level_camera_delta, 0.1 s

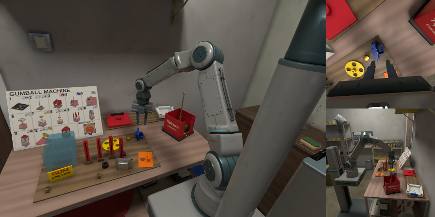R -79 487 772, -2 100 -1, 100 2 -3, 30. Base. Camera 615, 4 45 89, 100 -9 0

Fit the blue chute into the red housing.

R483531491501485497500 B500500500
